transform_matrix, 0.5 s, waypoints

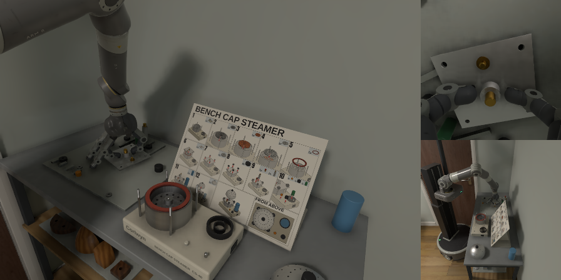R 501 361 823, 7 1 -100, -100 4 -7, 37, tips 0 -31 158, 30 122 159, 0 29 160, -30 125 157. Base. Camera 282 -511 1342, 51 73 -45, 84 -54 7
matrix: -0.040 -0.997 0.067 0.501 -0.999 0.041 0.014 0.361 -0.016 -0.066 -0.998 0.823; gripper: 0.037; thumb: 0.000 -0.031 0.158; index: 0.030 0.122 0.159; middle: 0.000 0.029 0.160; ring: -0.030 0.125 0.157
base: 0.000 0.000 0.000

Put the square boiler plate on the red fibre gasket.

matrix: -0.040 -0.997 0.068 0.500 -0.999 0.041 0.015 0.362 -0.017 -0.067 -0.998 0.822; gripper: 0.008; thumb: 0.000 -0.018 0.158; index: 0.030 0.125 0.157; middle: 0.000 0.016 0.160; ring: -0.030 0.124 0.157
base: 0.000 0.000 -0.001
